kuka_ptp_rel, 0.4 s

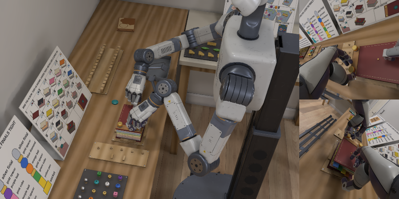R joints 37 36 -56 105 77 -58 -37, 449 -24 70, 1 17 -98, 9 98 18, 41, tips 15 8 117, 15 86 118, 6 43 74, -10 40 66, -21 39 60. L joints 8 10 -37 128 -24 -113 58, 418 126 91, 1 -1 -100, -84 -54 0, 28, tips 16 -25 124, 23 -68 125, 7 -69 125, -10 -41 66, -21 -39 59. Torso joints 735. Base. Camera 230 1342 1325, 9 -75 -66, -98 -17 6

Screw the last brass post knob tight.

R: PTP_REL {A1 0.01, A2 -0.07, A3 -0.03, A4 -0.09, A5 -0.03, A6 0.00, A7 -0.02}
R: GRIP(41.0)
L: PTP_REL {A1 -2.82, A2 -7.64, A3 3.59, A4 -2.37, A5 -10.17, A6 0.17, A7 -1.94}
